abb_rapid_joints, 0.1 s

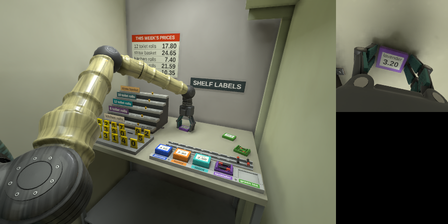R joints 119 5 -65 87 56 -67 -28, 646 -736 856, 0 0 -100, -77 -64 1, 80. Torso joints 467. Camera -212 -368 1249, 92 -26 -30, -26 -96 4
MoveAbsJ [119.2,4.9,-64.9,87.1,56.4,-67.4,-28.0], vmax, fine, tool0;
g_MoveTo 80.0;
Set_torso [467.0];

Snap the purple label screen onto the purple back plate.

MoveAbsJ [119.2,5.0,-64.9,86.9,56.4,-67.5,-28.0], vmax, fine, tool0;
g_MoveTo 40.0;
